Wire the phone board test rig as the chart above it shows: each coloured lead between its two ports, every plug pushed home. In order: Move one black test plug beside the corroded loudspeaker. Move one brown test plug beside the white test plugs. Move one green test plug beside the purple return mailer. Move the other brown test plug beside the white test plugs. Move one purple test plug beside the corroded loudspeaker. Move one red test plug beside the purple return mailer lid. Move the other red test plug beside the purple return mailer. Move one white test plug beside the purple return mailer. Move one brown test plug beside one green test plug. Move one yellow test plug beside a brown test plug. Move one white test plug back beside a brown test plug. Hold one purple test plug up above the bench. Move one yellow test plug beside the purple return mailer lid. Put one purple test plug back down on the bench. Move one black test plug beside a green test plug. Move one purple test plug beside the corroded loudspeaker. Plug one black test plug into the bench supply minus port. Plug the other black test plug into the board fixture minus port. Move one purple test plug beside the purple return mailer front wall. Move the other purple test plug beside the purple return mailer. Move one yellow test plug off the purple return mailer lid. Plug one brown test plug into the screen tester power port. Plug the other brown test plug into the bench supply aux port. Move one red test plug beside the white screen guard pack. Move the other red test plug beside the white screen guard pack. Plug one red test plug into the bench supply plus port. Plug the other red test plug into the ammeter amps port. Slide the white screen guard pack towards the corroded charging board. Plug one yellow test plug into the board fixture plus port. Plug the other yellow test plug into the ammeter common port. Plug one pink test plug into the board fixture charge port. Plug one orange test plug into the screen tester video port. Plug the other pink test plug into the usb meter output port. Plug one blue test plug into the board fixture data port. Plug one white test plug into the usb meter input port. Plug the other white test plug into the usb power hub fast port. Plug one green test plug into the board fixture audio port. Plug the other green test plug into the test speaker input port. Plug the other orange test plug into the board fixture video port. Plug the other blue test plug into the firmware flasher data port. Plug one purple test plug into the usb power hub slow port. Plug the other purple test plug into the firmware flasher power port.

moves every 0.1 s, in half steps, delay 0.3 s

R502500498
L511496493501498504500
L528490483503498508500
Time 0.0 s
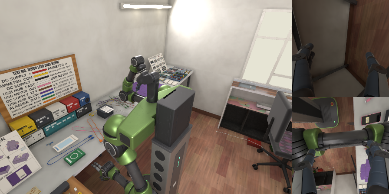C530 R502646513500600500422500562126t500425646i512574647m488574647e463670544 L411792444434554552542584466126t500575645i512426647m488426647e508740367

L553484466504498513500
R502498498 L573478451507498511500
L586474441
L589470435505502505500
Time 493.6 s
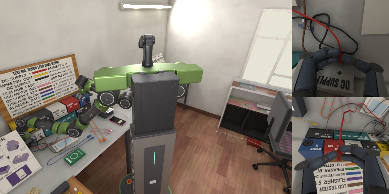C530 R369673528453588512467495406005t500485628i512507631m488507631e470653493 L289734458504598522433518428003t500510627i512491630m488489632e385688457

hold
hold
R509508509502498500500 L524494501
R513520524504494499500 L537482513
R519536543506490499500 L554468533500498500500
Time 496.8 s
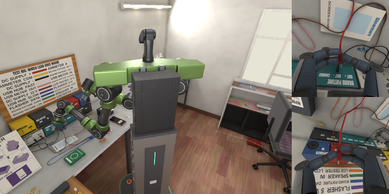C530 R372683539453588511476500403005t500485628i512507631m488507631e476657498 L335723487492599506445500417003t500510627i512491630m488490632e423702467

Re506458499 Le513450494
Re506456499 Le513450496
Re506454499 Le511448495
Re504452499 Le511448495
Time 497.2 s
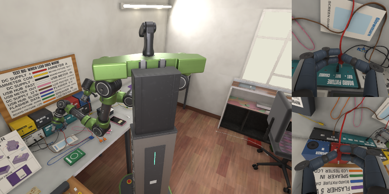C530 R372683539454588511476500403005t500485628i512507631m488507631e477652498 L335724487492599506445500417003t500510627i512491630m488490632e425695466

Re504450499 Le508448497
Re502450500 Le506448497
Re502448500 Le506448497
R504498499e500446500 Le504446499
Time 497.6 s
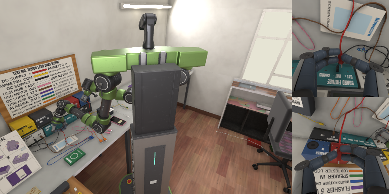C530 R372683539453588511476500403005t500485628i512507631m488507631e478645498 L335724487492599506445500417003t500510627i512491630m488490632e427687465

Re500444500 L504496499e504446499
R504496499e498448500 Le502452498
Re498456500 Le500460500
Re496464499 Le498470500
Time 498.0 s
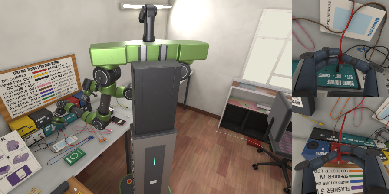C530 R372683539453588511476500403005t500485628i512507631m488507631e479637498 L335724487492599506445500417003t500510627i512491630m488490632e429679464

L502496498
Re496480501 Le498484502
hold
hold
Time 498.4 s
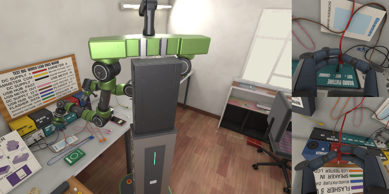C530 R372683539453588511476500403005t500485628i512507631m488507631e479630498 L335723487492599506445500417003t500510627i512491630m488490632e429672464

hold
hold
hold
R504496499
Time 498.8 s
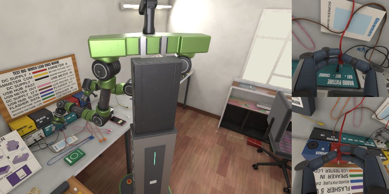C530 R372683539453588511476500403005t500485628i512507631m488507631e479628498 L335723487492599506445500417003t500510627i512491630m488490632e429670464

R506496501 L502496502 B500500501
R508496503500502500500 L503498504 B500500502
R511498507 L505498511500502500500 B500501504
R513496510 L508498515 B500501505
R514498514500502500500 L508496519500504500500 B499501506
R516496518500504500500 L509496523500504500500 B499501508
R522496521500506500500 L513496528500504500500 B499502509
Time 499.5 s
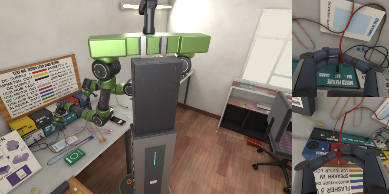C530 R372683539453588511476500403005t500485628i512507631m488507631e479629498 L335723486491599506445500416003t500510627i512491630m488490632e429670464

R523496525500506500500 L514498532500506500500 B500502510
R526500530500506500500 L515498536500506500500 B499502511
R528498532500506500500 L515498540500506500500 B499502513
R532498534500508500500 L516498544502506500500 B499502514
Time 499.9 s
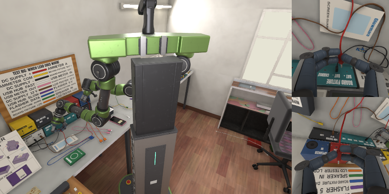C530 R372682538453588511476500403005t500485628i512507631m488507631e479631498 L335723486491599506445500416003t500510627i512491630m488490632e429670462

R534496537502508500500 L518498549502508500500 B499502515
R537498541502508500500 L519498553502508500500 B499503516
R539496543500508502500 L521496557500510500500 B499503518
R539498545500510500500 L523498559500510500500 B499503519
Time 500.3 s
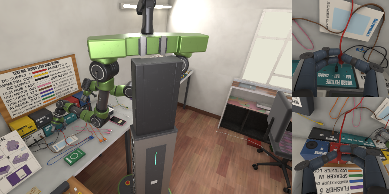C530 R372683538454588511476499403005t500485628i512507631m488507631e479634498 L335723486491599506445500416003t500510627i512491630m488490632e428670460

R542498550500510500500 L524498564500510500500 B498503519
R544498552500510500500 L526498566502510500500 B498503520
R547498555500510500500 L526496568502510500500 B498503521
R547496556500512500500 L527496570502512500500 B499504522
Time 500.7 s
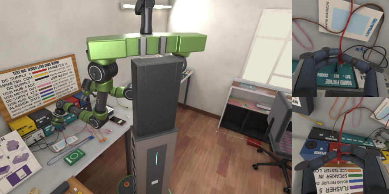C530 R371683538453588511477500403005t500485628i512507631m488507631e479638498 L334723485491599506445500416003t500510627i512491630m488490632e426670458

R549498559500512500500 L527498574500512500500 B499504522
R549498561500512500500 L526500578500512498500 B498504523
R551500561500512500500 L528498580500512498500 B498504524
R552498563502514500500 L530496580500512500500 B498504524
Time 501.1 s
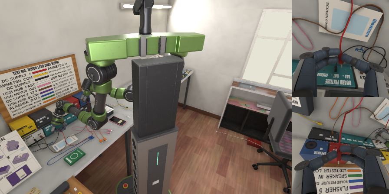C530 R372682538453588511477499403005t500485628i512507631m488507631e479642499 L335723485491599506446500416003t500510627i512491630m488490632e425669454

R554498563502514500500 L530496580502514500500 B498504524
R554498565502514500500 L532498583502514500500 B498504525
R556498566500514500500 L531498585502514500500 B499504526
R556498568500514500500 L531498585500514500500 B499504526
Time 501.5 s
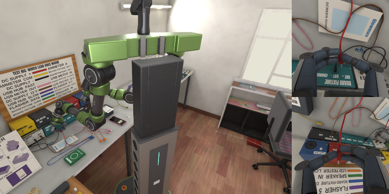C530 R371683538453588511477500403005t500485628i512507631m488507631e478645499 L334723485492599506446500416003t500510627i512491630m488490632e422669451

R556498568500512500500 L529498586500514500500 B498504525
R556498568500512500500 L531498587500514500500 B498504525
R556498566500514500500 L531498585500512500500 B498504526
R556498566500514500500 L531496585502512500500 B498504526
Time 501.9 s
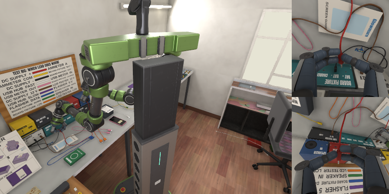C530 R371683538453588511477500403005t500485628i512507631m488507631e478649500 L334723485491599506445500416003t500510627i512491630m488490632e421668448

R556498568500514500500 L531496585502514500500 B498504525
R554498567500514500500 L531496585502514500500 B498504525
R554498567500514500500 L531498585500514500500 B498504525
R554498565500514500500 L529498584500512500500 B498504525
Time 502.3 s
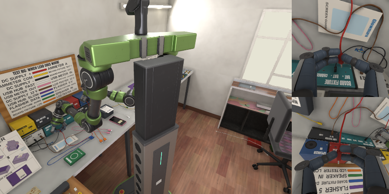C530 R372683537453588511477500403005t500485628i512507631m488507631e477653500 L334723485491599506446500416003t500510627i512491630m488490632e419667445

R554498563500512500500 L530498582500512500500 B499504524
R552498563502512500500 L528498578500512500500 B499504523
R551500561502512500500 L528496578500512500500 B498504522
R549498561500512500500 L529498574502512500500 B498504522
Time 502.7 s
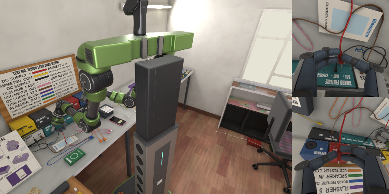C530 R372682538453588511477499403005t500485628i512507631m488507631e476655500 L335723485491599506445500416003t500510627i512491630m488490632e417665442

R547498556500512500500 L527496572502512500500 B498504522
R545498554500512500500 L525498570502512500500 B499503521
R544500552500510500500 L524498568500510500500 B499503520
R542498552500510500500 L524498566500510500500 B499503519
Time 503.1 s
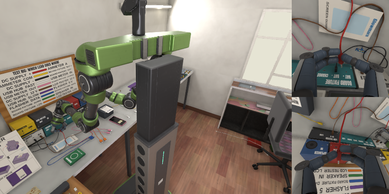C530 R372683538453588511477500403005t500485628i512507631m488507631e476658500 L334723485491599506445500416003t500510627i512491630m488490632e415663441

R540498550500510500500 L524498564500510500500 B498503518
R539496545500510500500 L523498557500508500500 B499503516
R537498541500508500500 L521496553500508500500 B499503515
R533500541500508500500 L518496549500508500500 B499502514
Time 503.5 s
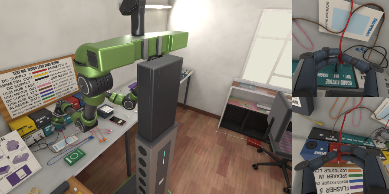C530 R372683538453588511476499403005t500485628i512507631m488507631e475660500 L334723485491599506445500416003t500510627i512491630m488490632e414661439

R529500538 L516498546500508500500 B499502514
R528498534502506500500 L516496544502506500500 B499502513
R526498530502506500500 L515498538502506500500 B499502511
R523498525500506500500 L514498532 B499501509
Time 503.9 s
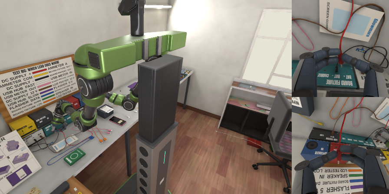C530 R372683538453588511476499403005t500485628i512507631m488507631e475661499 L335723486492599506445500416003t500510627i512491630m488490632e413659439

R521498523500506500500 L513498528500506500500 B500501508
R518498520 L511498526 B500501507
R514498518 L507498521 B500501506
R510498513500502500500 L506498517500502500500 B499501504
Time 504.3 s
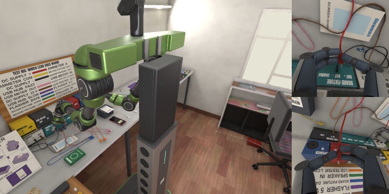C530 R372682539453588511476500403005t500485628i512507631m488507631e475662499 L335723486491599506445500416003t500510627i512491630m488490632e412658438

R509498507 L507498511 B500501503
R508498503500502500500
R506498499 L504498501
R506500499 L504498501 B501500502
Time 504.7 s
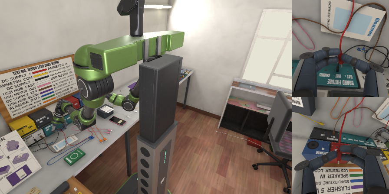C530 R373683539453588511476500403005t500485628i512507631m488507631e475663499 L335723487492599506445500417003t500510627i512491630m488490632e412657438

R512498502 L510498501500502500500 B503500504
R520498503500502500500 L515498506 B505500505
R526500505500504500500 L521498509500504500500 B506501507
R533500508 L525500513500504500500 B508501509
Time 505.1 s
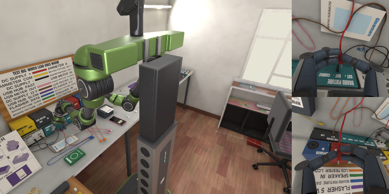C530 R373682539453588511476500403005t500485628i512507631m488507631e474663499 L335723487492599506445500417003t500510627i512491630m488490632e412657438

R539498509500506500500 L530500514500506500500 B509501510
R545498510500506500500 L534498518500506500500 B511501512
R553500513500506500500 L540498521500506500500 B512501513
R557500513500508500500 L543498524500506500500 B513501515
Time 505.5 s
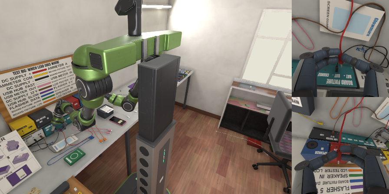C530 R372682539453588511476500403005t500485628i512507631m488507631e473664500 L334723486492599506445500416003t500510627i512491630m488490632e411658438

R560500516500508500500 L547498526500508500500 B513502516
R564498516500508500500 L551498527500510500500 B515502517
R569498515500508498500 L551498527500510500500 B516502517
R570498517500510498500 L555500529500510500500 B516502518
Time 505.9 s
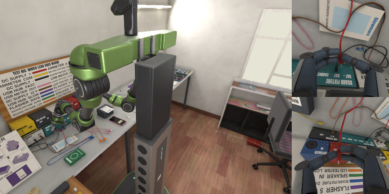C530 R371683539453588511477499403005t500485628i512507631m488507631e473666501 L334723486491599506446500416003t500510627i512491630m488490632e410659437

R572500519500510500500 L556500531500510500500 B516502519
R574498518500510500500 L556498531500510500500 B517502519
R578498518500510500500 L558498532500510498500 B517502519
R576498518500510500500 L558498532500510498500 B517502520
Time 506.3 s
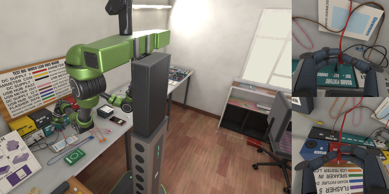C530 R371683538453588511477500403005t500485628i512507631m488507631e471669503 L334723485491599506445500416003t500510627i512491630m488490632e409661436

R576500518500510500500 L558498532500510498500 B517502520
R574498518500510500500 L556498531502510500500 B517502519
R572500517500510500500 L555500529502508500500 B516502518
R570498517502510500500 L553498529500508500500 B515501518
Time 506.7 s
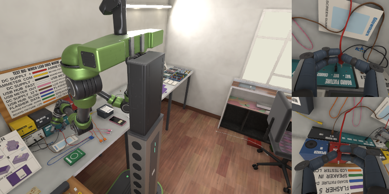C530 R371682538453588510477499403005t500485628i512507631m488507631e470671504 L334723485492600505445500416003t500510627i512491630m488490632e407663434

R569498515502510498500 L551498529500508500500 B515501517
R565498514500508498500 L549498526500508500500 B514502516
R559500514500508500500 L545500526500508500500 B513502514
R553500511500508500500 L542500521500508500500 B512501513
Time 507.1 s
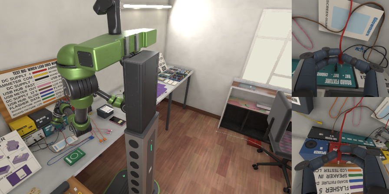C530 R371682538453587511477500403005t500485628i512507631m488507631e470672506 L334723485492599506446500416003t500510627i512491630m488490632e406664433

R549498510 L538498519500508500500 B511501512
R545498512500506500500 L534498518 B509501511
R539498509 L530498516500504500500 B508501509
R531498506500504500500 L525498511500504500500 B506501507
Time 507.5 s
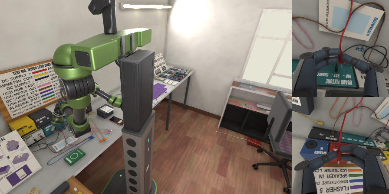C530 R371683538453588511477500403005t500485628i512507631m488507631e470672507 L334723486491599506445500416003t500510627i512491630m488490632e405665432

R526500503 L519498509 B505501505
R518498502 L513500506 B503500504
R512498502500502500500 L510498503
hold
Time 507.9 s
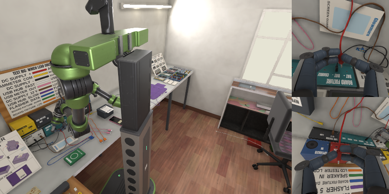C530 R372683539453588511477499403005t500485628i512507631m488507631e471672507 L334723486491599505445500416003t500510627i512491630m488490632e404666431

hold
hold
hold
hold
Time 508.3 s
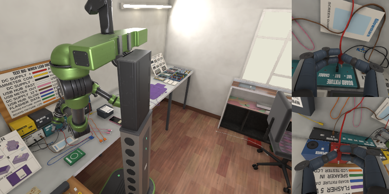C530 R372682539453588511476499403005t500485628i512507631m488507631e471672507 L335723486491599505445500416003t500510627i512491630m488490632e404666431

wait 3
R513506496501500494500 L507504511500494498500
R525514493500500488500 L511510528501484496500
R540526489499500478500 L519522553501472490500
R550534486498502471500 L524536568502464488500
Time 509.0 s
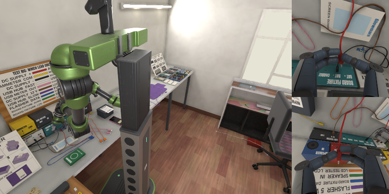C530 R373683539453588511476499403005t500485628i512507631m488507631e471672507 L335723486491599506445500416003t500510627i512491630m488490632e404666431

R548534486498502471500 L524558566502466488500
R540528489499502478500 L518574551501474490500
R527516491498500486500 L512574530501484494500
R515508494499500492500 L508562513
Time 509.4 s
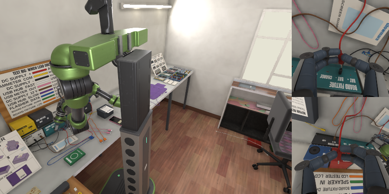C530 R378686538462592511476501403005t500485628i512507631m488507631e472672507 L337726493495600505456502410003t500510627i512491630m488490632e400662437

L506550503
L502538498
L500526498
L500512498
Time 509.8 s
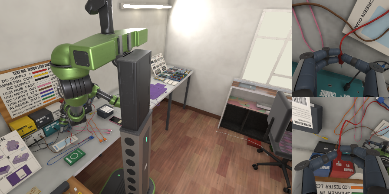C530 R383690537472595510476503403005t500485628i512507631m488507631e474672507 L340738500498600505467504406003t500510627i512491630m488490632e395656447

hold
hold
hold
R500498500
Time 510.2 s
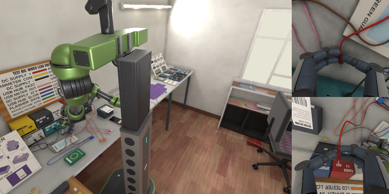C530 R383690536472596510476503403005t500485628i512507631m488507631e473672507 L340742500498600505467504406003t500510627i512492629m488490632e393654449

R502494500 Li500505498
R503478504499496496500 Lt500497499i500502499m500505496
R506456513495494493500 Lt500504501i500495500m500498498
R514432536495496491500 Lt500508503i500490502m500493499
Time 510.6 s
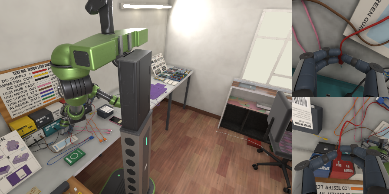C530 R383690536472596510476503403005t500485628i512507631m488507631e473672507 L340742500498600505467504406003t500510627i512492629m488490632e393654449

R522416563497500492500 L502502498t500509503i500489502m500492499
R537416591500504488500 L502488498t500508502m500493500
R550424611502508484500t500505498i500495497m500494497 L502476496t500508503i500497501
R563434625502508482500t500506497 L501456496m500499500
